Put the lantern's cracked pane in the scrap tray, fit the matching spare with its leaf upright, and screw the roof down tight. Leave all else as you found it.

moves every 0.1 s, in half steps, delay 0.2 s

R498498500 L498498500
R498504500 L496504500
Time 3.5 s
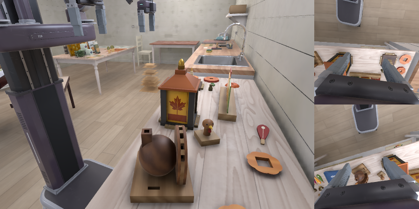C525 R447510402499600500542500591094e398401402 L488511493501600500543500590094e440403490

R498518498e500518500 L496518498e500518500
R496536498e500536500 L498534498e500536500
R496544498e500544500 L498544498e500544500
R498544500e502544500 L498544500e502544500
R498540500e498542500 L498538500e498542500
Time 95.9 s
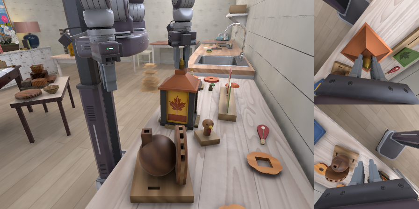C525 R464545372501600500445501584017e462421394 L522542423500600501600500504026e497443472

L500498500498610502500
L500498500498610502500
L500498500500610502500
L498498500500610502500
L498498502500610502500
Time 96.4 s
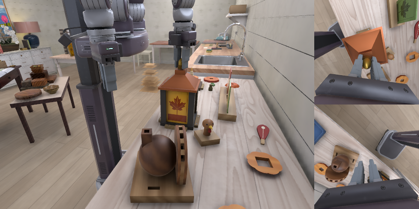C525 R464545372501600500445501584017e462421394 L522542422500600500554500416026e497443472

L498498502500610502500
L498498502500610502500
L498498502500610502500
L498500502500604502500
L498498502500564500500
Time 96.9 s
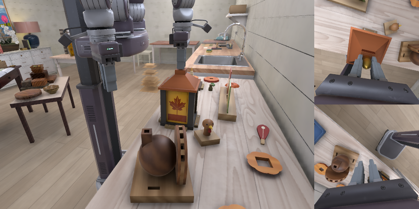C525 R464545372501600500445501584017e462421394 L522542422500600500455500411026e497443472

L498498502500522500500
hold
hold
L498498502500500500512
hold
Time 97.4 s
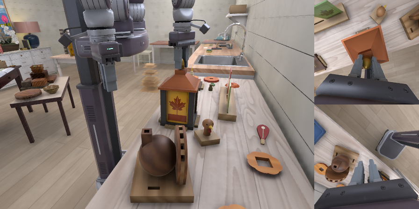C525 R464545372501600500445501584017e462421394 L522542422500600500424500435026e497443472

hold
L500500502
L500500502500492500500
L500498502500454500500
L500498502500412500500
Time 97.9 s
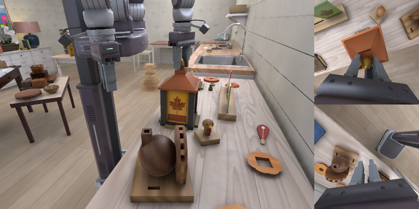C525 R464545372501600500445501584017e462421394 L522542422500600500426501433038e497443472

L500498502500394500500
L498498502500390498500
L498498502500390498500
L498500504500390500500
L500500504500390500500
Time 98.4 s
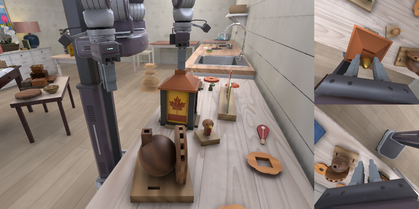C525 R464545372501600500445501584017e462421394 L522542422500600500511500401038e497443472

L500498502500390498500
L500498502500390498500
L498498502500390500500
L498498502500390500500
L500500502500390500500
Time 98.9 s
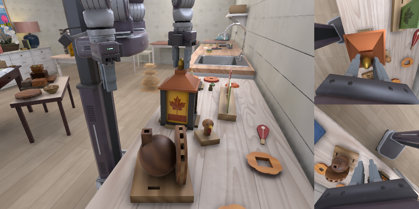C525 R464545372501600500445501584017e462421394 L522542422500600500591500459038e497443472

L500500502500390500500
L500498502500390500500
L498498502500388500500
L498498502500388500500
L498498502500390500500
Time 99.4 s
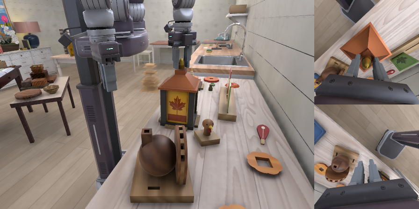C525 R464545372501600500445501584017e462421394 L522542422500600500582500558038e497443472

L500498502500390500500
L500500502500390500500
L500500502500390498500
L498498502500390498500
L498498502500390500500
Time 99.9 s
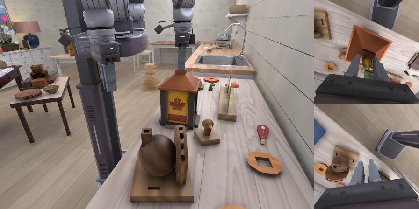C525 R464545372501600500445501584017e462421394 L522543422500600500492500600038e497443472

L500498504500390500500
L500498504500390500500
L500498502500390500500
L498500502500390498500
L498498502500390498500
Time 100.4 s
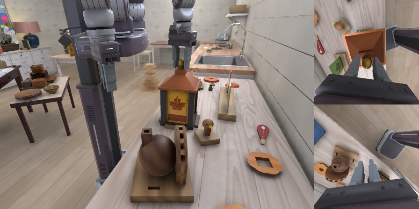C525 R464545372501600500445501584017e462421394 L522542422500600500415500552038e497443472

L498498502500398500500
L500498502500436500500
hold
hold
L498500502500500500462
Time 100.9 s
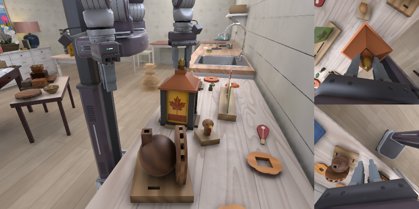C525 R464545372501600500445501584017e462421394 L522542422500600500403500475038e497443472

hold
L500498502
hold
L500498502500508500500
L500498502500546500500
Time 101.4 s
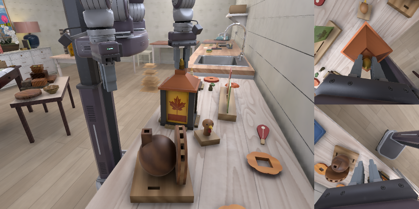C525 R464545372501600500445501584017e462421394 L522543422500600500403500475026e497443472

L500498502500588500500
L500498502500606500500
L500498502498608502500
L500498502498610502500
L500498502500612502500
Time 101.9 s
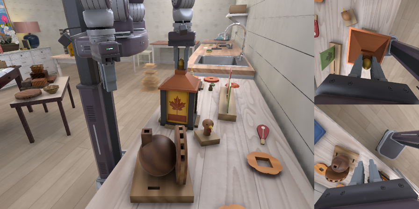C525 R464545372501600500445501584017e462421394 L522543422500600500412500547026e497443472

L500498502500610500500
L500498502500610502500
L500498502500610502500
L500498502500610500500
L500498502500610500500
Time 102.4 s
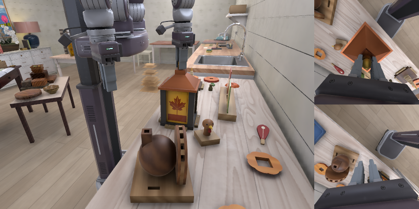C525 R464545372501600500445501584017e462421394 L522543422500600500497500600026e497443472

L500498502500610500500
L500498502500610500500
L500498502500610502500
L500498500500610502500
L500498500500610500500
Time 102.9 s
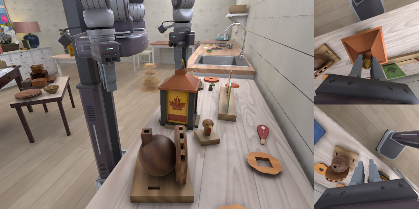C525 R464545372501600500445501584017e462421394 L522543422500600500584500554026e497443472

L500498500498610500500
L500498500498610502500
L500498500498610502500
L500498500498610502500
L500498500500610502500
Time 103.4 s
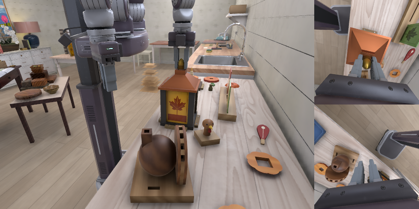C525 R464545372501600500445501584017e462421394 L522543422500600500593500464026e497444472

L500498500500610502500
L498498500500610502500
L498498502500610502500
L498498502500610502500
L498498502500610502500
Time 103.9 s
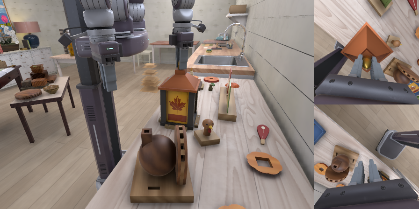C525 R464545372501600500445501584017e462421394 L522543422501600500505500400026e497443472

L498498502500610502500
L498498502500604502500
L498498502500564502500
L498498502500522500500
L500498502500504500500
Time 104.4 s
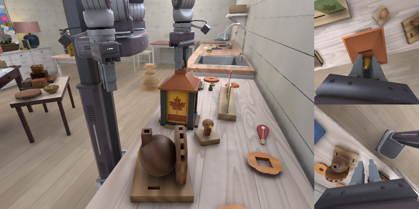C525 R464545372501600500445501584017e462421394 L522543422500600500426500433026e497444472

hold
hold
L500498502500500500512
hold
hold
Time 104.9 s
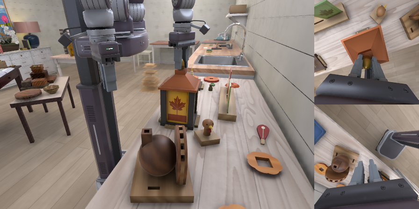C525 R464545372501600500445501584017e462421394 L522543422500600500424500435035e497444472

L498498502
L498498502500492500500
L498498502500454500500
L498498502500412500500
L500500502500392498500
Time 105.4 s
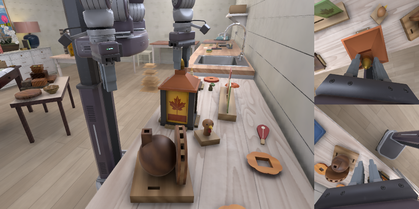C525 R464545372501600500445501584017e462421394 L522543422500600500435500424038e497444472

L500500504500390498500
L498498504500390500500
L498498502500390500500
L500498502500390500500
L500498502500390498500
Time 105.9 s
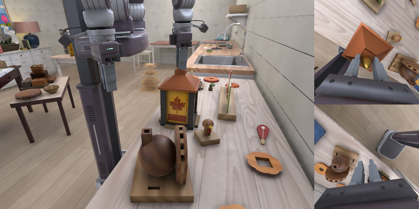C525 R464545372501600500445501584017e462421394 L522543422500600500531500405038e497443472

L500498502502390498500
L498500502500390500500
L498500502500392500500
L500498502500390500500
L500498502500390500500
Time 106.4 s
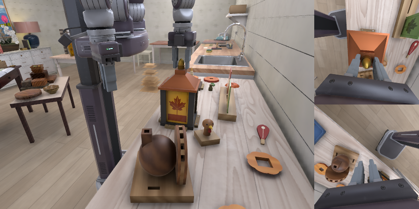C525 R464545372501600500445501584017e462421394 L522543422500600500595500468038e497443472

L500498502500390500500
L498498502500390500500
L498498502500390498500
L498498502500388498500
L500498502500390500500
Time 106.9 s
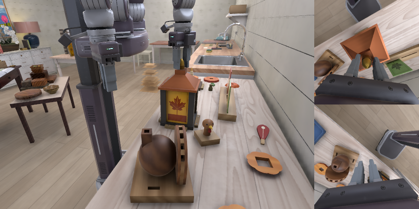C525 R464545372501600500445501584017e462421394 L522543422500600500576500565038e497443472

L500500502500392500500
L500500502500390500500
L498498502500388500500
L498498502500390500500
L500498502500390498500
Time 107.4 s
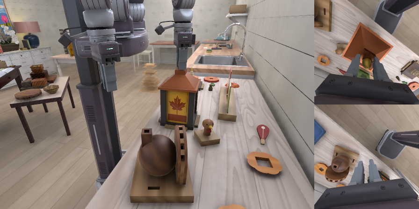C525 R464545372501600500445501584017e462421394 L522543422500600500471500596038e497444472

L500498502500390498500
L498498502500390500500
L498500504500390500500
L500500502500390498500
L500498502500396498500
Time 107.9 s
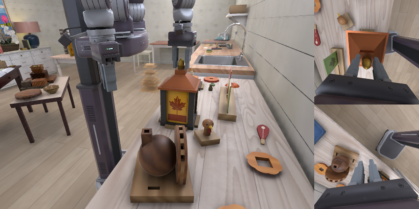C525 R464545372501600500445501584017e462421394 L522543422500600500406500534038e497443472

L500498502500436500500
L500498502500478500500
hold
L498498502500500500462
hold
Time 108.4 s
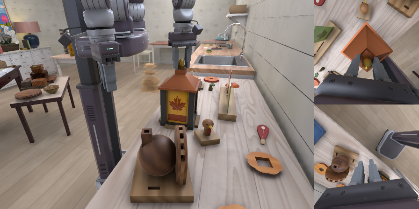C525 R464545372501600500445501584017e462421394 L522543422500600500403500475038e497444472

hold
hold
L498498502500508500500
L500498502500548500500
L500498502500588500500
L500498502500606500500
